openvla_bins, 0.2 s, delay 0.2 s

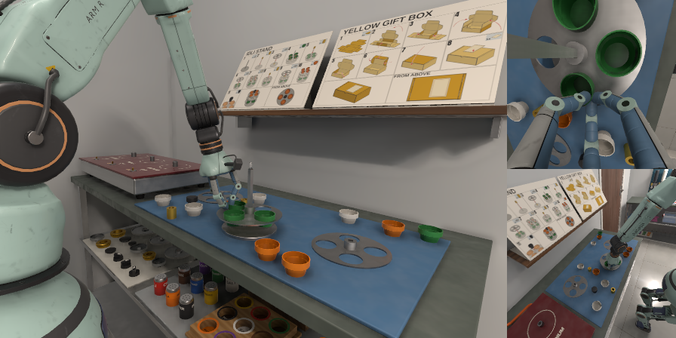R -76 96 753, 22 95 23, -94 27 -22, 1, tips 0 -10 147, 7 4 145, -6 4 146. Base. Camera 291, 2 -99 -17

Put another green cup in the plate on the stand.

128 127 128 128 128 128 17 128 125 128 132 130 128 124 130 128 128 128 128
